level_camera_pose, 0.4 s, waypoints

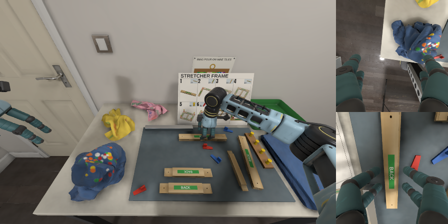R 186 499 400, -1 100 1, 0 1 -100, 40, tips 19 -28 131, 19 28 131, -19 28 131, -19 -28 131. L -417 274 206, 0 100 0, 99 0 14, 112, tips 19 66 131, 19 -66 131, -19 -66 131, -19 66 131. Base. Camera 1357, 0 66 75, 100 0 0
R546625350499600501500501400040t500500500i500500500m500500500r500500500 L396569301500600500599500514112t500500500i500500500m500500500r500500500 B500500500

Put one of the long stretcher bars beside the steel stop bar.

R546631352500600500500500400041
